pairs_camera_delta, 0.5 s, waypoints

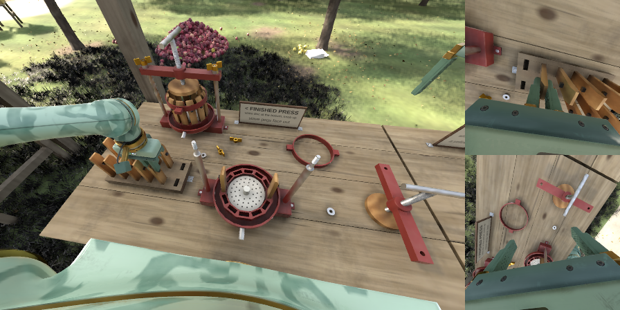R 441 -103 318, 0 59 81, 43 73 -53, 110. L -258 39 519, 0 59 81, -99 -11 9, 11. Base. Head 9 54. Camera 1369, 0 -59 -81

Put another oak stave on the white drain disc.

R: position x=+0 y=+0 z=+0 | L: position x=+5 y=-23 z=-32 grip=-11 | base forward=+0 left=+0 turn_left=+0.0 | head pan=-0.1 tilt=+0.0
